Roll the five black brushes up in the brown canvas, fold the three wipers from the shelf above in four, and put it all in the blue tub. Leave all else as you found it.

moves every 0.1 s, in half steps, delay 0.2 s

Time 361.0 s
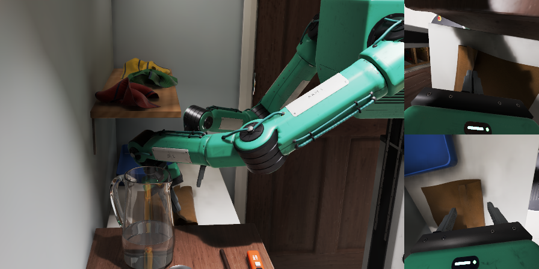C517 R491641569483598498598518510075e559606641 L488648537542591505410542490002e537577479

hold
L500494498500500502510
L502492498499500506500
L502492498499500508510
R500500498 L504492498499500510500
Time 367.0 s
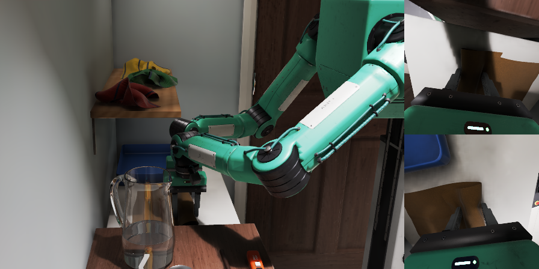C517 R490652569500600500599500511048e556605635 L493652538500600500401500489051e546582461

L500498498500500500496
hold
L502498500500500500497
hold
hold
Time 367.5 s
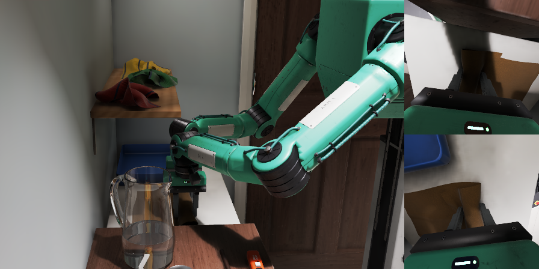C517 R490652569500600500599500511041e556605635 L493652538500600500401500489043e546582461

R502498500500500500496 L502500500500500502496
hold
R502500500500500500497 L502500500500500500500
hold
R502500500500500500496 L500498498500500500496
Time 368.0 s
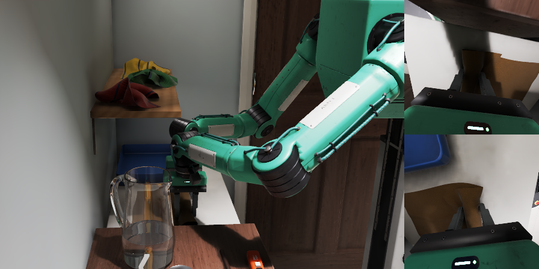C517 R490652569500600500599500511038e556605635 L493652538500600500401500490038e546582461

hold
R506500501500500498506 L502500498500500500506
L504498500
hold
hold
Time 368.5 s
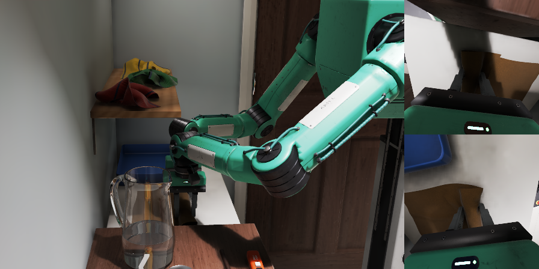C517 R490652569500600500599500510037e556605635 L493652538500600500400500490037e545582461

hold
hold
R502502500 L500500498500498502506
hold
hold
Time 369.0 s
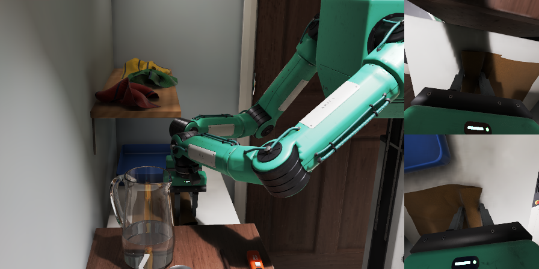C517 R490652569500600500599500510037e556605635 L494652538500600500400500490037e546582461

hold
hold
hold
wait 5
R504500502502500500506
hold
